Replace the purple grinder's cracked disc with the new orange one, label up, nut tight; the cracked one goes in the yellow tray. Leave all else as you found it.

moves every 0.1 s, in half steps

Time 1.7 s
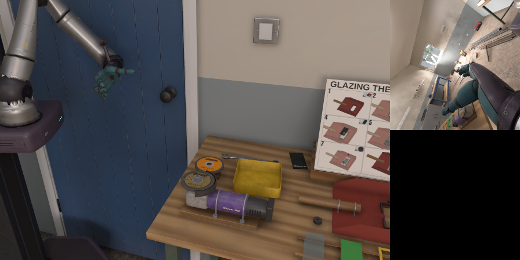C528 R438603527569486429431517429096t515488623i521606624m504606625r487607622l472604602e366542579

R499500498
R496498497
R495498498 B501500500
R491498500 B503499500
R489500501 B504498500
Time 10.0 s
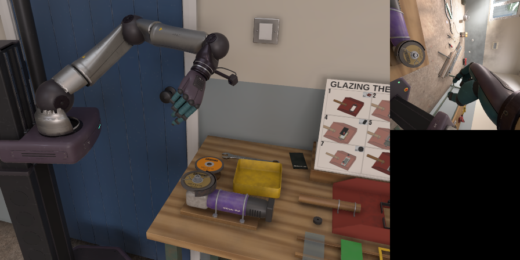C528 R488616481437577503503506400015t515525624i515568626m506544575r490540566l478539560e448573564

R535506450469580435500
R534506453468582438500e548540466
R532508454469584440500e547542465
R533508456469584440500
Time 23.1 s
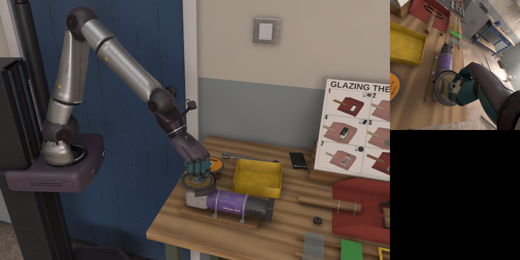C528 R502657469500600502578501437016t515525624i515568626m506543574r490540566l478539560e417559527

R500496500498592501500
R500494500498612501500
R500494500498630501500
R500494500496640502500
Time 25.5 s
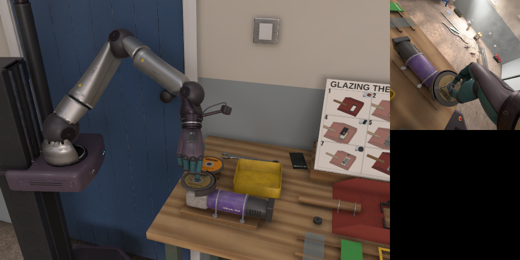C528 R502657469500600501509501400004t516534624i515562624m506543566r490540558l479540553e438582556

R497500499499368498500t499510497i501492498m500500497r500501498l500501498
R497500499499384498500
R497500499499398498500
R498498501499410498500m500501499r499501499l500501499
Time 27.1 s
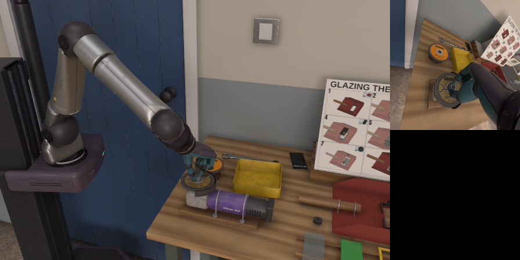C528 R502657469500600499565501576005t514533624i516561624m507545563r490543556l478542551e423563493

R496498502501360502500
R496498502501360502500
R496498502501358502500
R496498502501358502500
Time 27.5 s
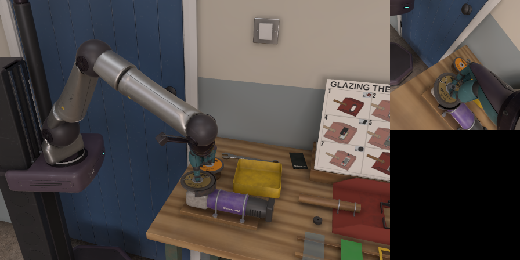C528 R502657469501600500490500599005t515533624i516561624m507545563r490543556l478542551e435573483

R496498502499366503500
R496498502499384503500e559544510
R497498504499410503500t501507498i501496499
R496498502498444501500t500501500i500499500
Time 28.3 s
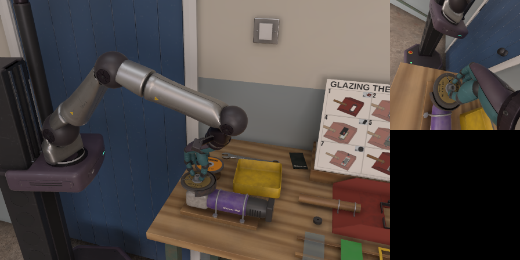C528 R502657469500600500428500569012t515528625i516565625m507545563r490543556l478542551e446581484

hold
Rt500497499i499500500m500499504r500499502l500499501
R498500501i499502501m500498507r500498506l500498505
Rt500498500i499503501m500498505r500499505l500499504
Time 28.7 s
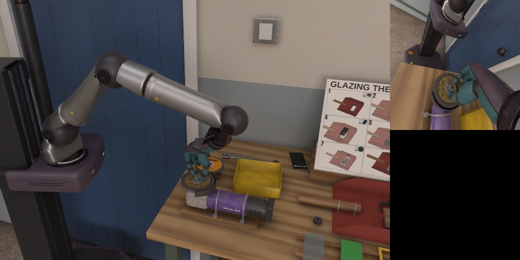C528 R502657469500600500428500569014t515526624i515566625m507543568r490541560l478540554e446581484

Rm500498504r500499503l500500504
Rm500499503r500500502l501499504
Rm500500502r500500502
Rm500500502r500500502l501499503
R497498499500502500500i500501500m500501502r500500502
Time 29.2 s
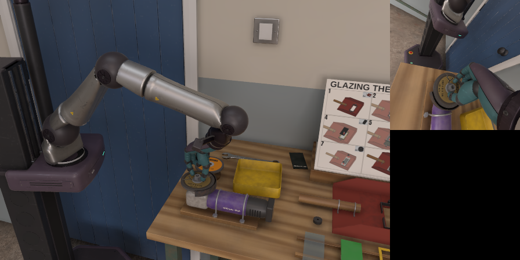C528 R502657469500600500428500569014t515525625i515568626m507542571r490541563l479539558e446581484

R497496499500526500500r500500502
R496494497500558500500r500500502
R496494497500596500500m499501501
R496496500500620500500m499501501r500499501
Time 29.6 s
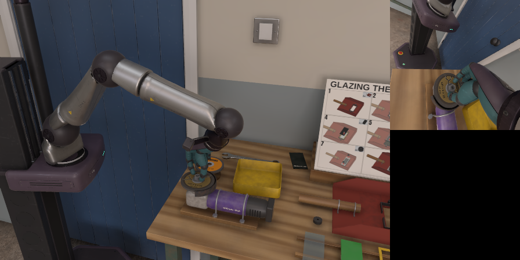C528 R502656469500600499442500581015t515525625i515569626m507543573r490541565l479539559e443579483

R497498499502636499500
R498498501501642497500
R498498501501644497500i500499500e421434543
R498498501499646498500m500500501
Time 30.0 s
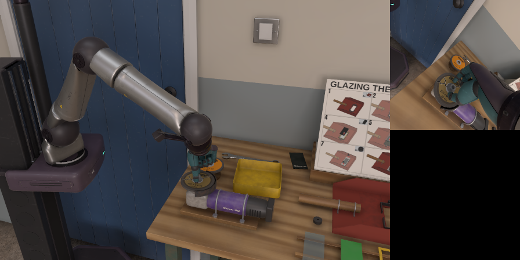C528 R502656469499600500523501597016t515525625i515569626m506543574r490540566l479539559e432570485

R498498501499646498500
R497498499499646498500
R495498498501644497500
R496498500501642497500
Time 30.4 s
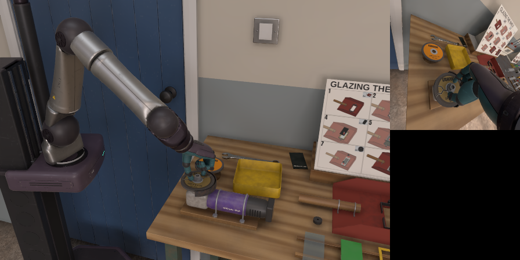C528 R502656469499600500587501549016t515525625i515569626m506543574r490540566l479539559e419560497

R496498500499628498500
R496498502499608498500
R498498501497592499500
R500498500497582499500
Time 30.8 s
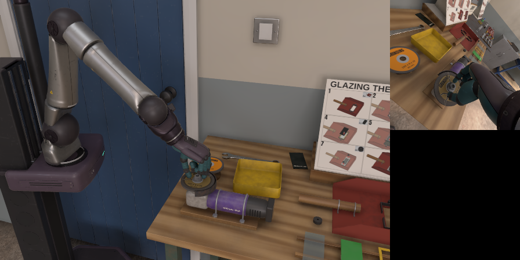C528 R502656469499600501599501484016t515525625i515569626m506543574r490540566l479539559e411556508

R501498502497578499500
R501498502499574498500e522508586
R501498502497574499500
R500498500497578499500
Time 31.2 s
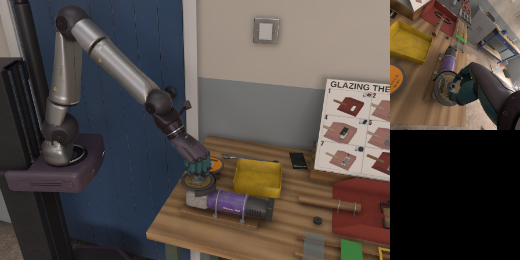C528 R502657469499600502582502443016t515525625i515569626m506543574r490540566l479539559e414557520

R500498500498594501500
R499496498497610499500
R500494500496626500500
R500492500496636502500
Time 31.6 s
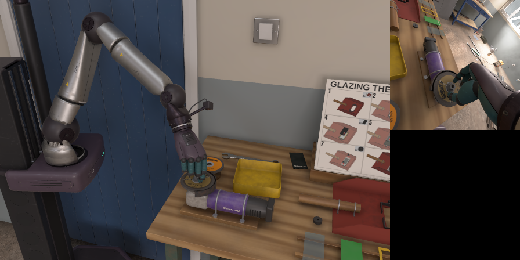C528 R502657469501600502537502407016t515525625i515569626m506543574r490540566l479539559e426568543

R499494503496642502500
R498498501498644501500
R498500501499644503500
R497502499501644502500t501502500i500498500
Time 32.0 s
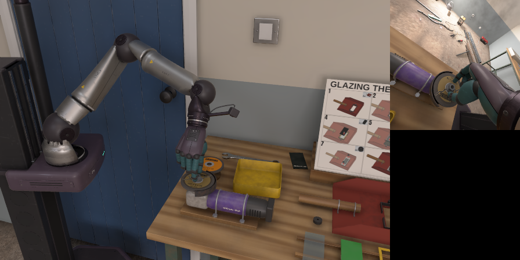C528 R502656469502600500458500409016t515525625i515569626m506543574r490540566l479539559e446588554

R497502499502644504500t501506499i501494499m500500499r500500499l500500499
R497504499503642501500t500506500i500495500m500501500r499500500l500500501
R497504499504626503500t500505500i500495500l500500501
R496504500504604503500t500503500i500496500r500500501
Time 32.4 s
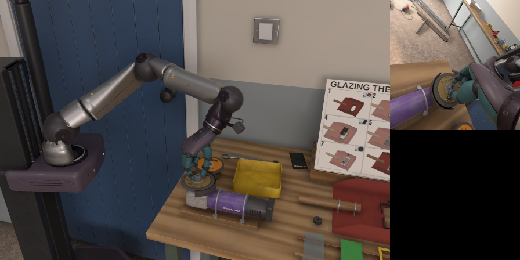C528 R502656469502600498409501459008t515531624i516564625m506543574r490540566l479539560e462600542

R496502500504566503500t500505500i500494500e527510434
R496502500503534501500t500501500i500498500
Rt500505498i500496498m500500499r500500499l500500499
R497502499502498499500t501510497i501492497m500500497r500500497l501500497
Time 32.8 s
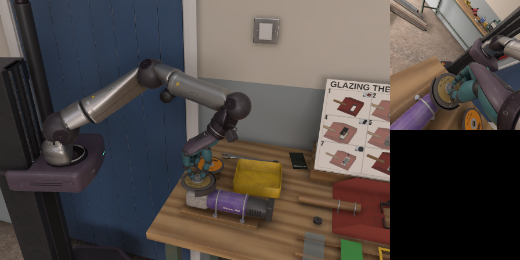C528 R502657469500600499400500495006t515531625i516560625m506544574r490540566l479539560e465601534

R498500501502474499500t502513496i502490497
R497500499500442500500m500500497r500500497l501501497
R497500499500408500500m500500497r500500497l501500497
R497500499500380500500t500512497m500500497r500500497l500500498
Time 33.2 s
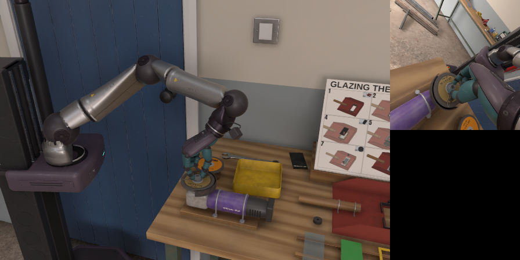C528 R502657469501600500405501470004t516533624i516560625m506544570r490540562l479539556e462598539

R497498499500364500500m500500497r500500497l500500498
R497498499498358501500
R497498499498356501500m500500497r500501497l500501498
R497500499498354501500
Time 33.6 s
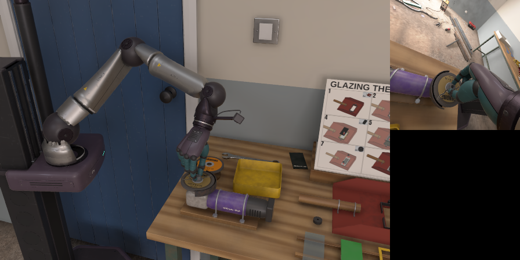C528 R502657469501600501453501412004t516533624i516560626m506544567r490540559l479540554e446586551

R497500499498354501500i501489496m500500497l500501498
R498500501497356499500
R498500501499364498500m500501497r500501499l500501499
R498502501499374498500
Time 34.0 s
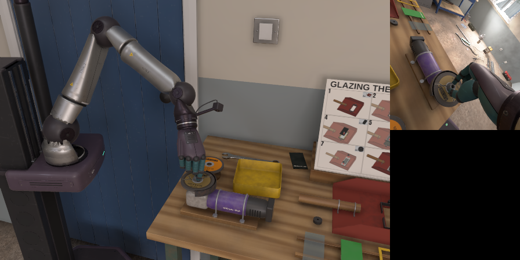C528 R502657469499600501533501405004t516534624i515561625m506545564r490541557l478541552e427567543

R498500501499388498500
R498500501499406498500t499510496r499501499l500501499
R496500502501422497500
R498498501501430497500
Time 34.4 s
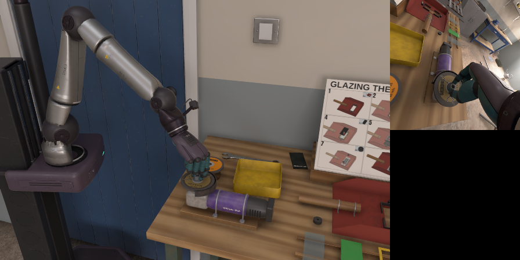C528 R502657469499600500579501439004t515534624i515561625m506545562r490542556l478542551e415558522

R496498500501432497500
R496498500500430500500
R496498500500428500500
R497498499502426499500
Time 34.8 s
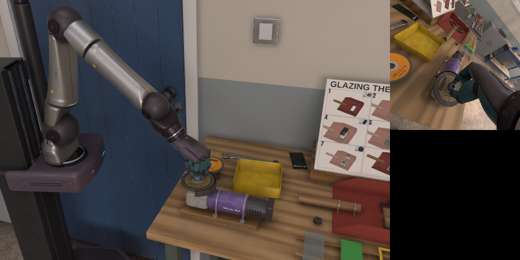C528 R502657469499600500597501474004t515534623i515562625m506545562r490542556l478542551e410556509

R498498501502414499500
R498498501504396498500
R498498501504378498500
R498498501504364498500
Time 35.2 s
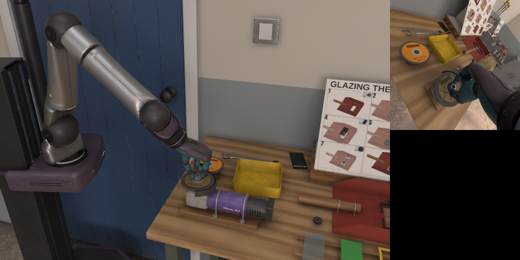C528 R502657469499600499596501528004t515534623i515561625m506545562r490542556l478542551e413558498

R498498501504358498500
R498498501503356501500
R496498500503356501500
R496498500501356502500
